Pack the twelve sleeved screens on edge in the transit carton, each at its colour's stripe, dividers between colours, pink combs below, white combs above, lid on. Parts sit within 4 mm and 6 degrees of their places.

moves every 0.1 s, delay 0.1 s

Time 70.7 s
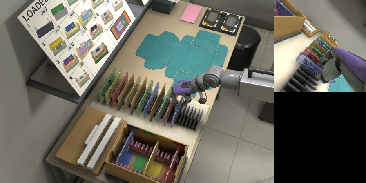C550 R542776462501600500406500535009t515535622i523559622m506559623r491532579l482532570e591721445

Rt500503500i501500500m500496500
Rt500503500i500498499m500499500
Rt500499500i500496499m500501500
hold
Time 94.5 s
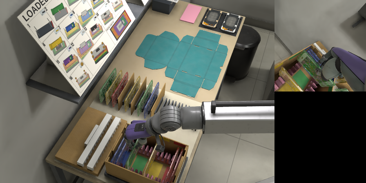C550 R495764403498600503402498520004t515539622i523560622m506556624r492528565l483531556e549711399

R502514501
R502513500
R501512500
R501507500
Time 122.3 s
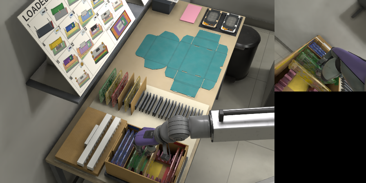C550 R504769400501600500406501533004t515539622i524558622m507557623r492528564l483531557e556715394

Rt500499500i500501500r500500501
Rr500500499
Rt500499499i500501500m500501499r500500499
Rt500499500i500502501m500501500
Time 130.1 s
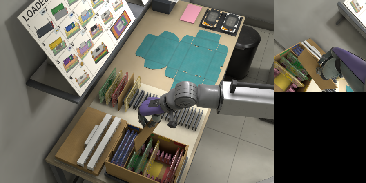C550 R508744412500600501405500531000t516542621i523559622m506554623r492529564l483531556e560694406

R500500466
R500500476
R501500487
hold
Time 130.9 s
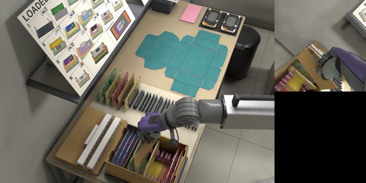C550 R507744398500600500405500531000t516542621i523559622m506554623r492529564l483531556e560694393

hold
R501500500500498500500
R501501500501495501500
R502502501501493502500
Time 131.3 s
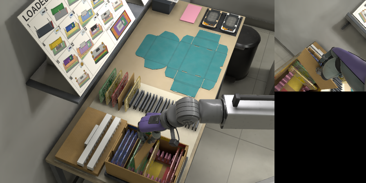C550 R507744398499600500404499529000t515542621i523559622m506554623r492529564l483531556e560695393

R502501501501493502500
R502501500501493502500
R502502500501493502500
R502506500501494502500
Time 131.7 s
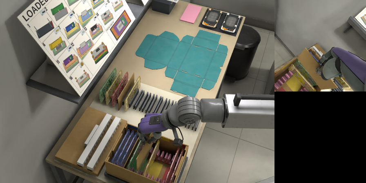C550 R507745398497600502402496519000t515542621i523559622m506554623r492529564l483531556e562696395

R502511501500495501500
R502521500500497501500
R502529501
R501532500
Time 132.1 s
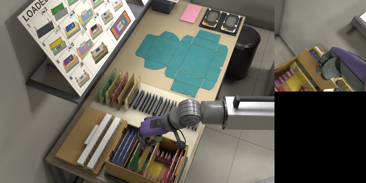C550 R508752398495600502401495513000t515542621i523559622m506554623r492529564l483531556e563701397

R501529501
R501523500
R501518501
R501515500
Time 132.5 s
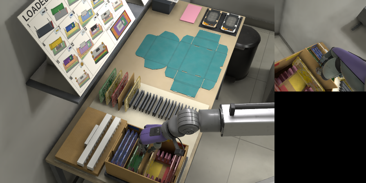C550 R507763398495600502401495513000t515542621i523559622m506554623r492529564l483531556e563711397

R502512501
R502507500
hold
R501499500
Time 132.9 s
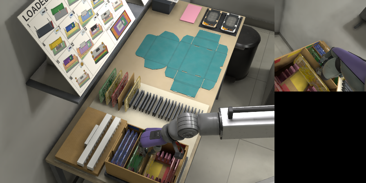C550 R508768398495600502401495513000t515542621i523559622m506554623r492529564l483531556e563715397

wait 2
R501499500t499504499i500499500m500497499r500500499
R501500500t500501500i500501500m500501500r500501500
Rt500499500r499500500
Ri500501500r499500500
Rt500499500i500501500m500500499r500500499
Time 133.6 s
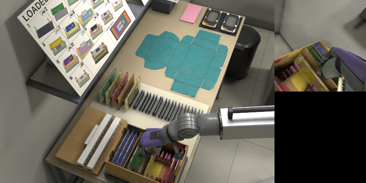C550 R508768398495600502401495513001t515542622i523561622m506556623r492529564l483531556e563716397

Rt500498500m500501500
Rt500495500i500504500m500504500
Rt499495500i500503500m500504500
Rt499494500i500502500m500503500
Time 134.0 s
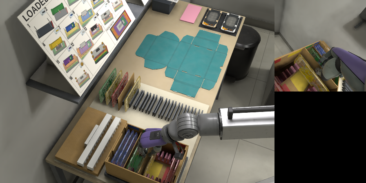C550 R508768398495600502401495513004t516540621i523562622m506557623r492529565l483531556e563716397

Ri500499500m500501500
R501499501i500498500
Rt500495501i500497500
Ri500497500
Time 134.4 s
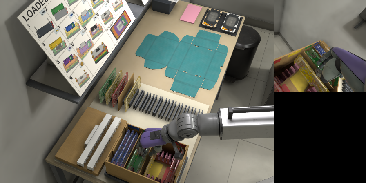C550 R508768398495600502401495513008t515538620i523563622m506560623r492529565l483531556e563716397

R501493500i500497500
R501485500i500497500
R503479507500501500500t500497501m500501500r500500502l500500502
R507480519500503499500i500501500m500503500r500501507l500499505
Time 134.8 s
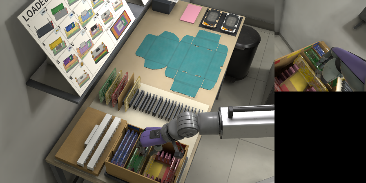C550 R507766398495600502401495513010t515534621i523560622m506560623r492529565l483531556e563714397

R511485534499506499500i500503501r500501506l499501507
R515494547499508498500t500499500l500501510
R517501555499509498500i500502501m500501500r499502507l500501508
R518504558499509498500i500501500r499501503
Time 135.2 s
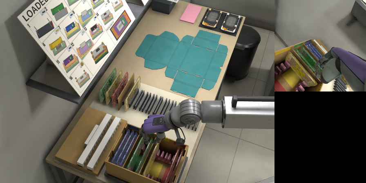C550 R511760410497600502402496520014t515533622i523562623m506562623r492530571l482531563e566709405

R516508552499508498500r499501503l500501504
R514513545500508498500r500501502
R511515536500507499500l500501502
R509513526500505499500r500500502l500501502
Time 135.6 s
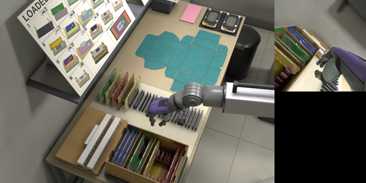C550 R517764431500600500405500531015t515532622i523562623m506563623r491531576l482532569e570711421

R506509515
R503504506
hold
hold
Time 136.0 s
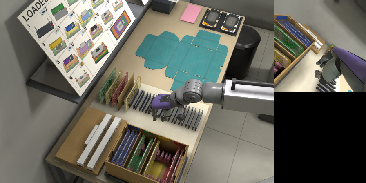C550 R519768438500600500407501536015t515532622i523562623m506563623r491531579l481532570e571714426

B501499500
B507497500
B519493500
B532489500
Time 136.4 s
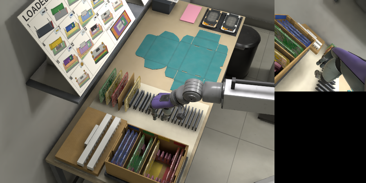C550 R519768440500600500407500536015t515532622i523562623m506563623r491531579l481532570e570714427

B543485500
R500500502 B551482500
B556480500
B559479500
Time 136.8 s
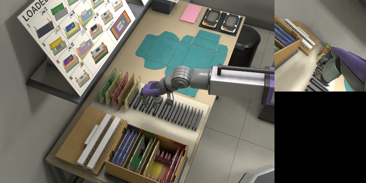C550 R509768457500600500407500536015t515532622i523562623m506563623r491531579l481532570e562714442

B557479500
B552481500
B545484500
B535488500
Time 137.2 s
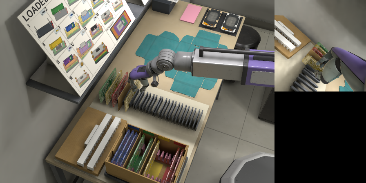C550 R497768478501600500407501536015t515532622i523562623m506563623r491531579l481532570e550714463

B522492500
hold
hold
hold
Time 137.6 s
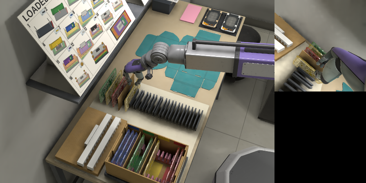C550 R493768485501600500407500536015t515532622i523562623m506563623r491531579l481532570e544714472

hold
hold
hold
hold
R500508499
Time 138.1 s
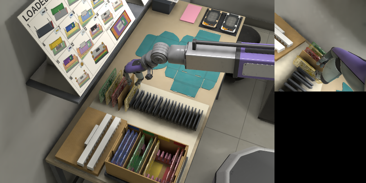C550 R493768485501600500407500536015t515532622i523562623m506563623r491531579l481532570e544714473

R500516497
R500521497500500501500
R501519499t500501500i500498499m500499500
R501513500t500504500i500495499m500496500
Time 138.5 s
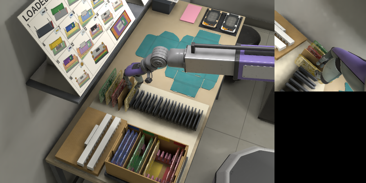C550 R492773484500600500407500536015t515532622i523562623m506563623r491531579l481532570e544719472

Ri500496499
R501500500t500504500i500499500m500496500
Rt500503500m500495500
Rt500503500
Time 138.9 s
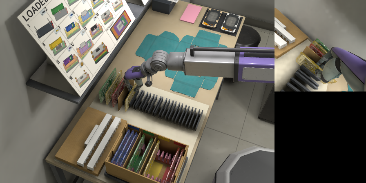C550 R492777484500600500407500536008t515536622i523559622m506559623r491531579l481532570e544722472

Rt500499500i500498499
Ri500497499m500501500
Ri500499500
Rt500502499i500505501m500498499
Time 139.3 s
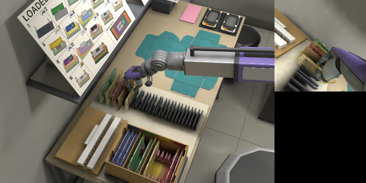C550 R492777484500600500407500536007t515536622i523558622m506557623r491531579l481532570e544722472

Rt501506498i500503500m500495498r500500498l501500499
Rt501511497i499500500m499493498r500499496l502499496
Rt501512496i499497499m499493497
Rr500499496l502499496
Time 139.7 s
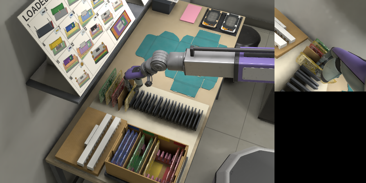C550 R492777484500600500407500536006t515538621i523561622m507557623r491531577l482532569e544722472

Ri500498499m500491496r500499496l502499496
Rr500499496l501499496
Ri500498500r500499496l501499496
Rr500499496l501499496
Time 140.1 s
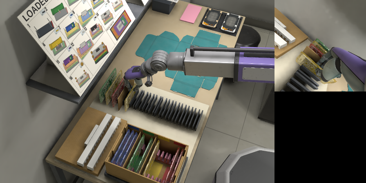C550 R492777484500600500407500535004t515539621i523559622m507557623r492530572l484530563e544722472

Rr500499496
R501498500r500499496l500500498
R501490500r500499496
R502481500
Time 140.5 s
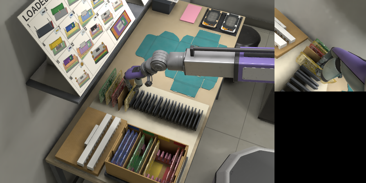C550 R492777484500600500407500536004t515539621i523559622m507557623r492529569l484530559e544722472

R503472499500501500500r500500496l500501499
R504467495
R511467484
R518469472500499500500
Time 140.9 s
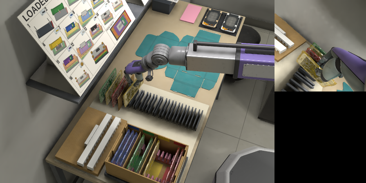C550 R493766483500600500407500536004t516539621i523559622m507556623r492528566l483531557e545714471

R523470463r500500497l501500500
R525469460
R525469459499499500500
R526469458
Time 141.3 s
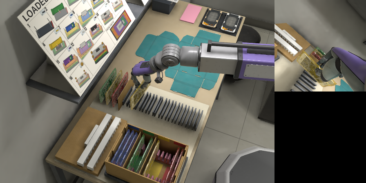C550 R502754468500600500407499536004t516539621i523559622m507556623r492528564l483531556e553704460

R523473457500498499500
R521478454
R516485451
R513491448499499500500
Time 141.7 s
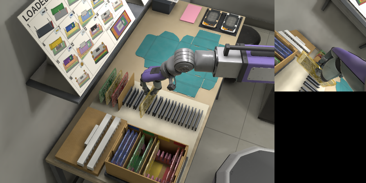C550 R511744451500600501406500534004t516539621i523559622m507556623r492528564l483531556e563695446

R509497446
R508500445499499500500
R507501443
R508501443499498500500
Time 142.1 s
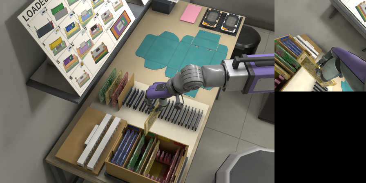C550 R514743429500600501406500533004t516539621i523559622m507556623r492528564l483531556e567694428

R508501444t499509496
R507500445
R506500450500499500500
R506500457
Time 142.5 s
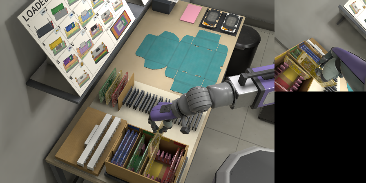C550 R517744406500600500405500532004t516539621i523559622m507556623r492528564l483531556e569694411

R505500467
R503500476499499499500
R502500488
hold
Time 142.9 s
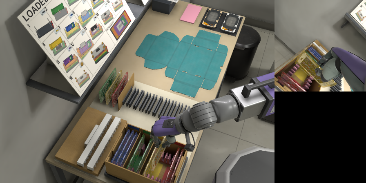C550 R518745394500600500405500531004t516539621i523559622m507556623r492528564l483531556e570695399

hold
hold
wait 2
R500499502
hold
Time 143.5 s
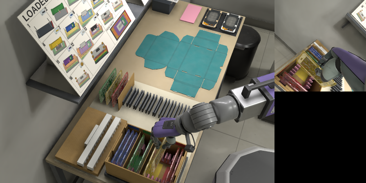C550 R519745394500600500405500530004t516539621i523559622m507556623r492528564l483531556e570695398

hold
Rt498509497
hold
hold
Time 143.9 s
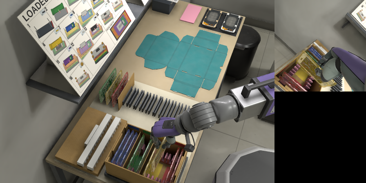C550 R518745394500600500405500530004t516539621i523559622m507556623r492528564l483531556e569695399

R501501500500498503500
R501503500500497504500
R502507500500496505500
R501511500500496504500
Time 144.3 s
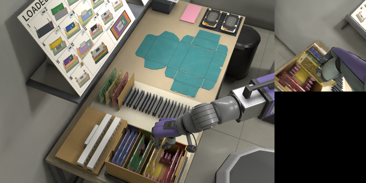C550 R518746394497600500404497528004t515539621i523559622m507556623r492528564l483531556e571696399

R501521500
R500529501
R500534501
R501532501
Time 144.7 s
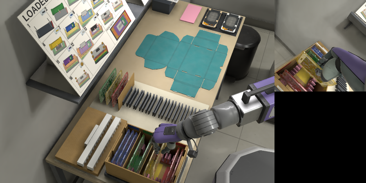C550 R518755394494600500403494525004t515539621i523559622m507556623r492528564l483531556e573703400

R501525501
R501518501
R501515501
R501514501
